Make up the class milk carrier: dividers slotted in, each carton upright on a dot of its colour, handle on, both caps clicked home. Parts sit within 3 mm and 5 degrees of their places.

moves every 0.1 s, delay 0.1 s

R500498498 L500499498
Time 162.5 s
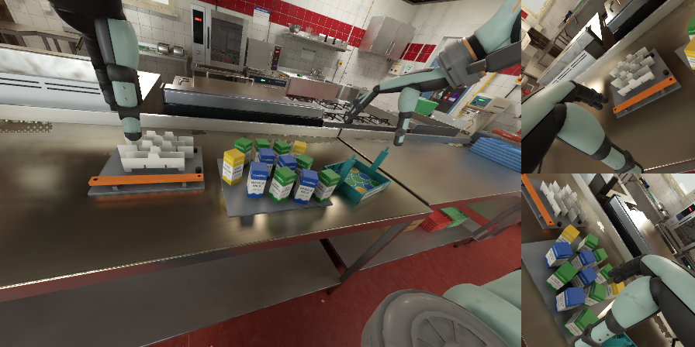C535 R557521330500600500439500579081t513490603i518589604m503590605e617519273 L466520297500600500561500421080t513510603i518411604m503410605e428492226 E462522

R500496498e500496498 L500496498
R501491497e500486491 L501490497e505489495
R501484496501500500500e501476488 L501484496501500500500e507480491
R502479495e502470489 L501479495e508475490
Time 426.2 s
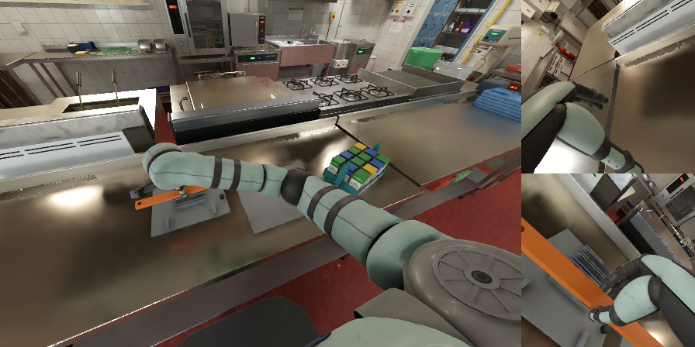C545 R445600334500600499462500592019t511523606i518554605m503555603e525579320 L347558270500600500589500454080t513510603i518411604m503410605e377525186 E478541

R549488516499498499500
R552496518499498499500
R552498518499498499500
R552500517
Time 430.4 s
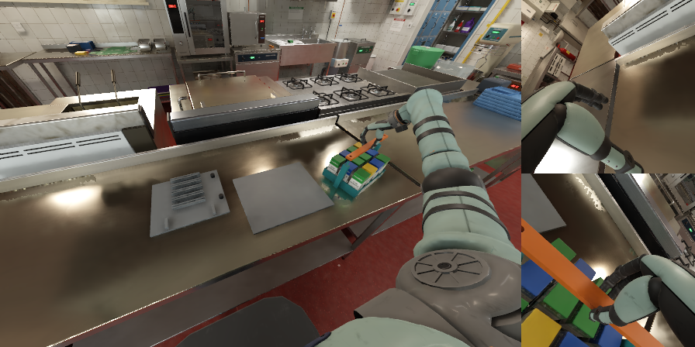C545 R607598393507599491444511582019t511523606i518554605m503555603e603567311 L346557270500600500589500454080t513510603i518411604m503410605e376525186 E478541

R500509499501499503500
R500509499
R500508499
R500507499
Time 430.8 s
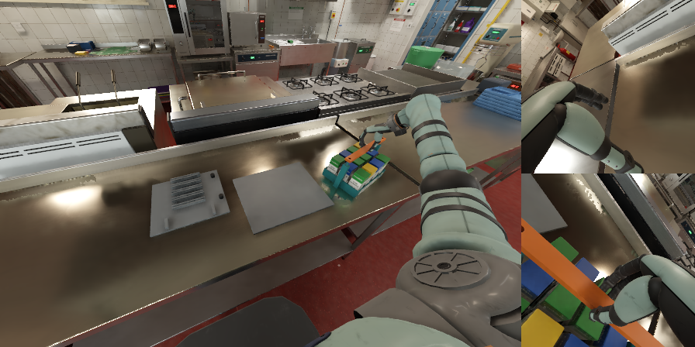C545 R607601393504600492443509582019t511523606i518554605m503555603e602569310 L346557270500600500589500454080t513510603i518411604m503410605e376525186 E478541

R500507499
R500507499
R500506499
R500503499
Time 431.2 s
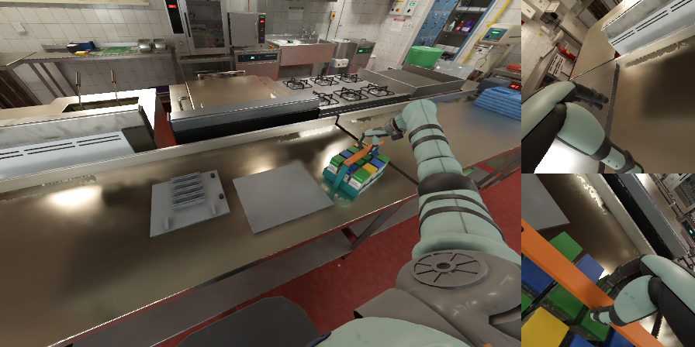C545 R607605393504600492443509582019t511523606i518554605m503555603e602570310 L346557270500600500589500454080t513510603i518411604m503410605e376525186 E478541

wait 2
Rt500508499i500497499m500496499
Rt501500500i500499500m500499500
Rt500499500i500501500m500501500
Rt500499500i500502500m500502500
Rt500499499i500503500m500503500
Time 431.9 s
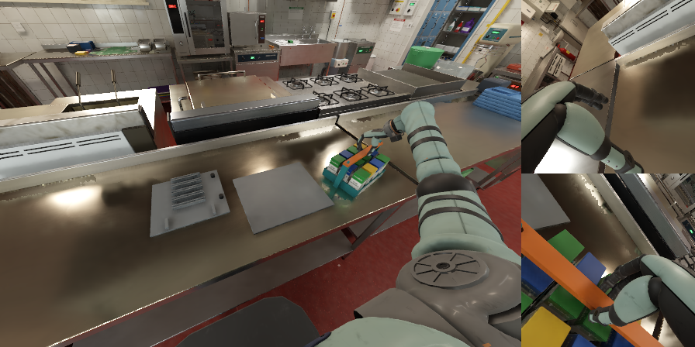C545 R607606393504600492443509582022t511520606i518555605m503555603e602571310 L346557270500600500589500454080t513510603i518411604m503410605e376525186 E478541

Rt500498499i500503500m500503500
Rt501493499i500506501m500506501
Rt501496499i500504500
Rt501499499i499502500m501502501
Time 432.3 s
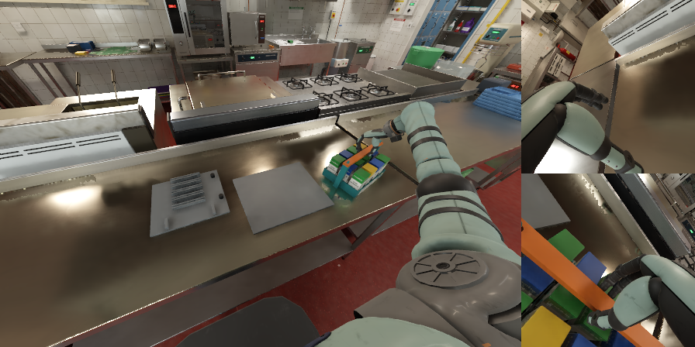C545 R607606393504600492443509582031t511517605i519560605m503560604e602571310 L346557270500600500589500454080t513510603i518411604m503410605e376525186 E478541

Rm501499501
Rt501502500
hold
R499494499
R496486498
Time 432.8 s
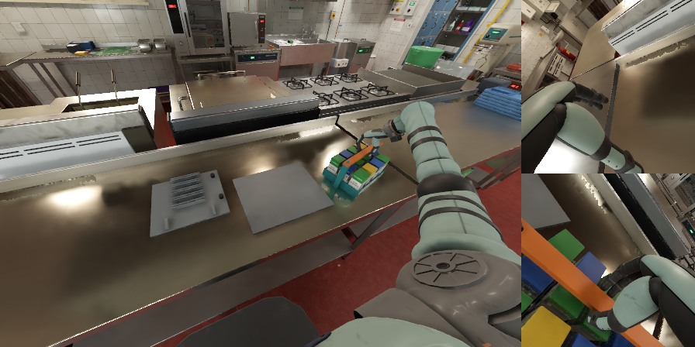C545 R607606393504600492444509582030t513518605i518561605m504561605e602571310 L346557270500600500589500454080t513510603i518411604m503410605e376525186 E478541

R487482498
R474483497501499501500
R463487497
R458493496
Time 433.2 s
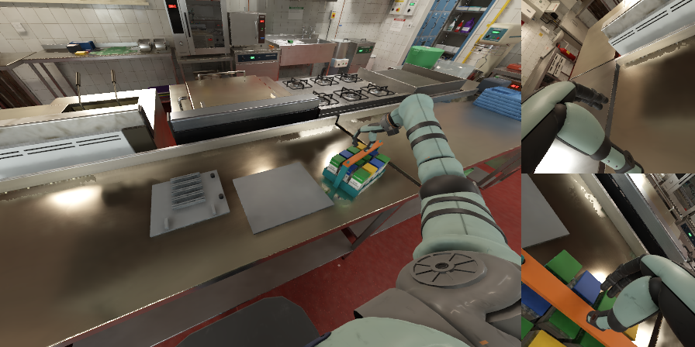C545 R599599393504600493443508582030t513518605i518561605m504560605e603571309 L346557270500600500589500454080t513510603i518411604m503410605e376525186 E478541

R454497496
R451499496501500501500
R449498496
R448499496e487511506
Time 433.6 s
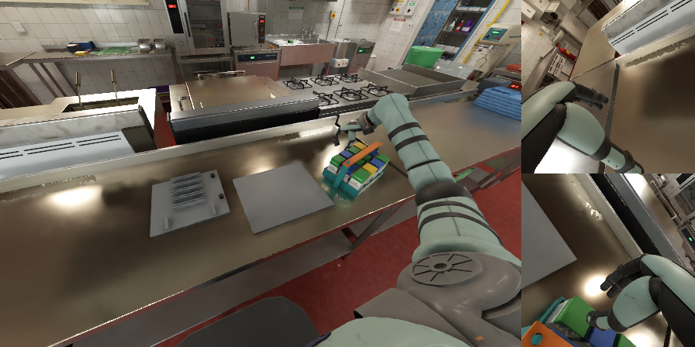C545 R578599391504600494443508582030t513518605i518561605m504560605e602575308 L346557270500600500589500454080t513510603i518411604m503410605e376525186 E478541

R448499496501499502500
R448499496
R448498496
R448498496501500501500
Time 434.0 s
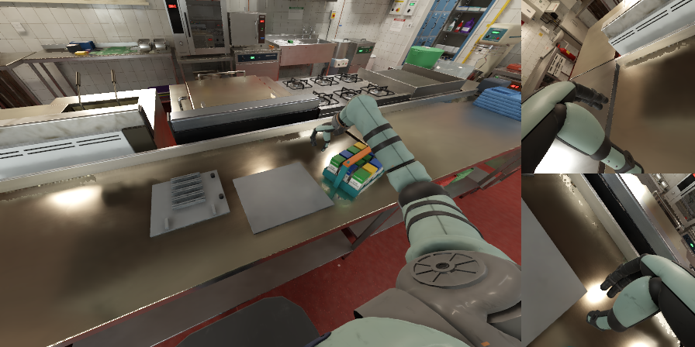C545 R555599390503600494442506581030t513518605i518561605m504560605e596579311 L346557270500600500589500454080t513510603i518411604m503410605e376525186 E478541

R449498495
R449498495501499501500e473507512
R449498496501499501500
R449499496
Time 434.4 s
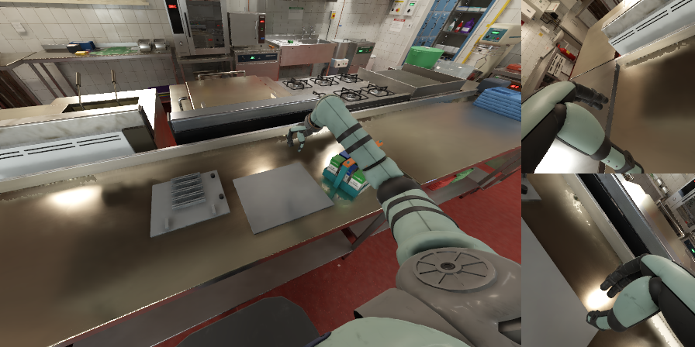C545 R531599388502600496442505581030t513518605i518561605m504560605e587581317 L346557270500600500589500454080t513510603i518411604m503410605e377525186 E478541

R449499496501500501500
R449498496
R449498496501499501500
R450499496502499501500
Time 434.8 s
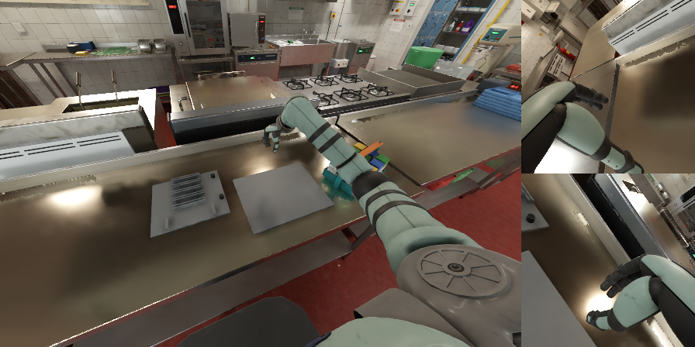C545 R508599386502600496441504581030t513518605i518561605m504560605e573582322 L346557270500600500589500454080t513510603i518411604m503410605e377525186 E478541

R450499496
R450498496501500501500
R449498496501500501500
R449498496
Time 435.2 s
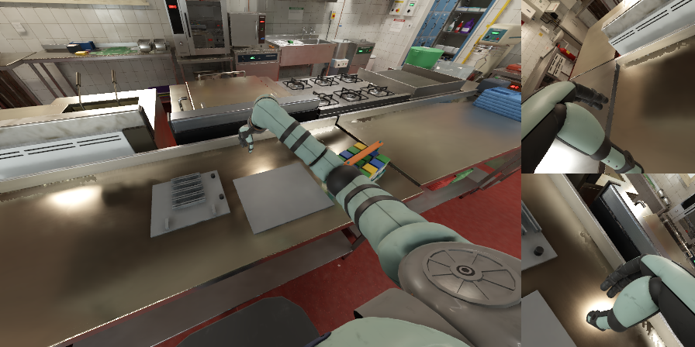C545 R485599385501600498441502581030t513518605i518561605m504560605e556580325 L346557270500600500589500454080t513510603i518411604m503410605e377525185 E478541

R450499496501499501500
R450499496502499501500
R453504496
R458514496501500501500
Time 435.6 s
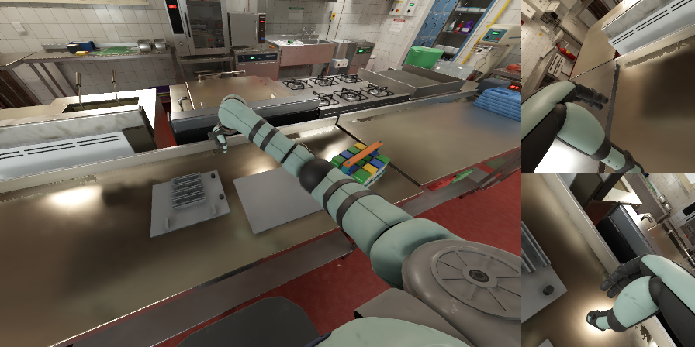C545 R462599383501600499440501580030t513518605i518561605m504560605e537576326 L347557270500600500589500454080t513510603i518411604m503410605e377525185 E478541

R469525497
R483535499501500501500
R494541500
R501543500
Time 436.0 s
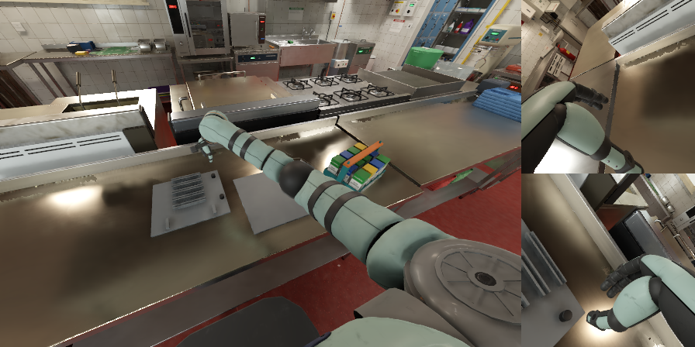C545 R449612382501600500440500580030t513518605i518561605m504560605e524575322 L347558270500600500589500454080t513510603i518411604m503410605e377525186 E478541

R503537499
R502527499
R502517499
hold
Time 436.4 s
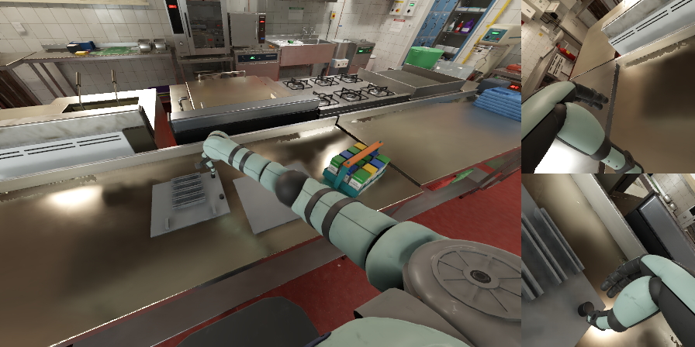C545 R449628382500600500440500580030t513518605i518561605m504560605e522580318 L347557270500600500589500454080t513510603i518411604m503410605e377525185 E478541

hold
R501498499
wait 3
R502498499
R503498499
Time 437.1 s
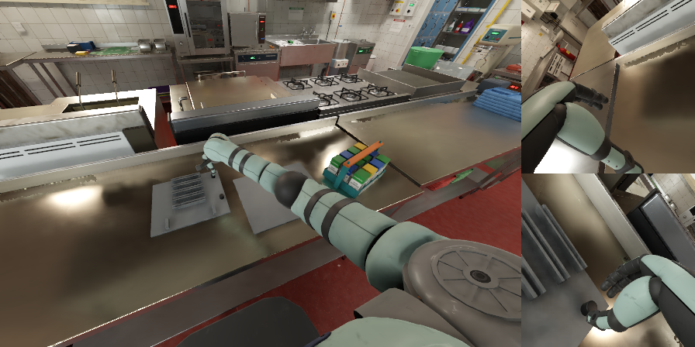C545 R449629382500600500440500580030t513518605i518561605m504560605e522580318 L347557270500600500589500454080t513510603i518411604m503410605e377525185 E478541

hold
hold
hold
R502505498
R503512498
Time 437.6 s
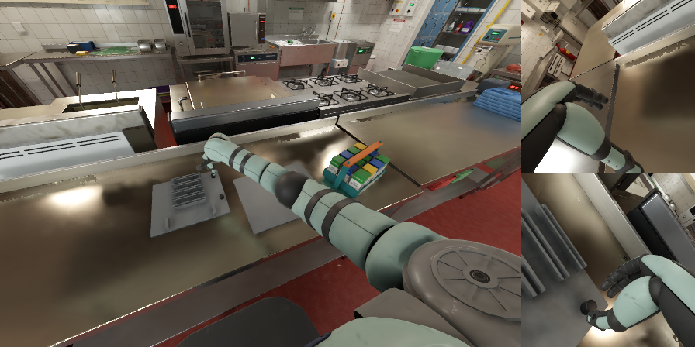C545 R449629382500600500440500580030t513518605i518561605m504560605e522580318 L347557270500600500589500454080t513510603i518411604m503410605e377525185 E478541

R502514499
R502513499
R502507499
hold
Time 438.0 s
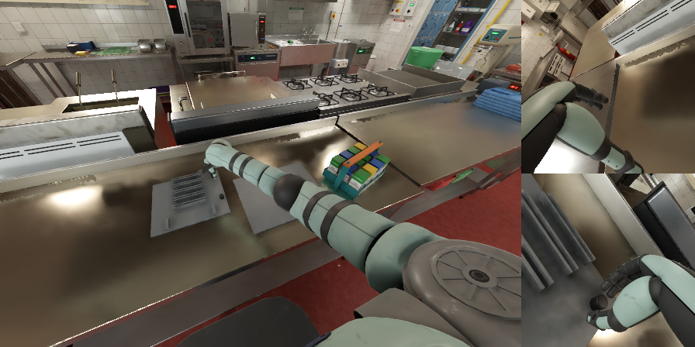C545 R450635382500600500440500580030t513518605i518561605m504560605e521582317 L347557270500600500589500454080t513510603i518411604m503410605e377525185 E478541

hold
hold
Rt500508501i501496501m500496501
Rt501510499i501493499m500492497
Rt501511499i501492499m500492497
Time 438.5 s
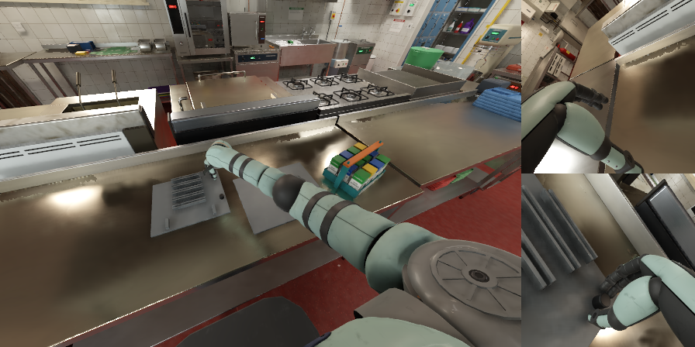C545 R450636382500600500440500580025t513521605i518559606m504559606e520582317 L347557270500600500589500454080t513510603i518411604m503410605e377525186 E478541

Rt502513498i500492498m500492497
Rt501511498i500493498m500494498
Rt501513497i499492498m500493498
Rt500513496i499492497m500493497
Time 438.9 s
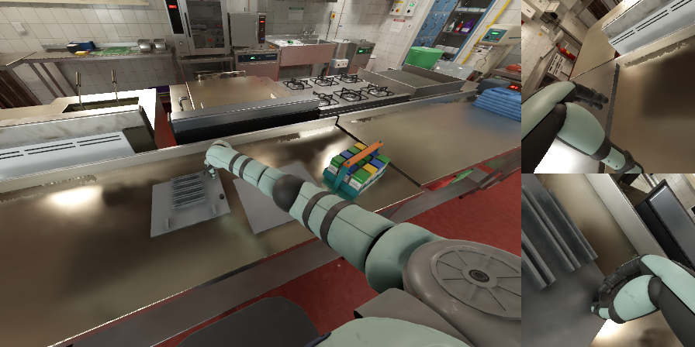C545 R450636382500600500440500580010t514529605i519552604m503552603e520582317 L347557270500600500589500454080t513510603i518411604m503410605e377525185 E478541

Rt499514496m500492496
hold
Rm501493497
Rm501494497
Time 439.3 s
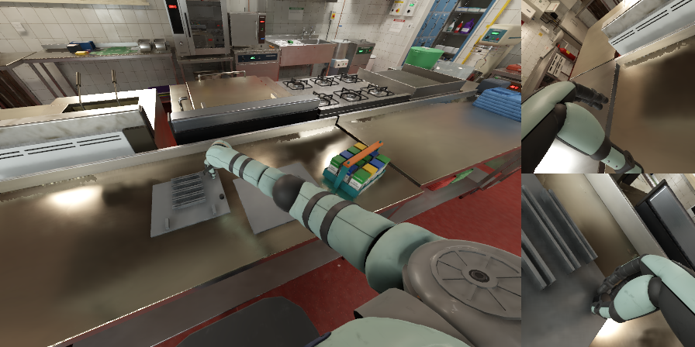C545 R450636382500600500440500580009t514529605i519551604m502550602e520582317 L347557270500600500589500454080t513510603i518411604m503410605e377525185 E478541

hold
R502497499
R502489499
R502479499
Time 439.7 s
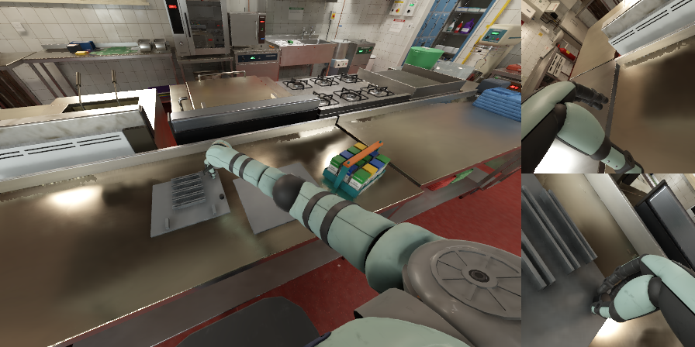C545 R450635382500600500440500580009t514529605i519551604m503551603e520582317 L347557270500600500589500454080t513510603i518411604m503410605e377525185 E478541

R502465499
R501453499
R501448499
R503447498
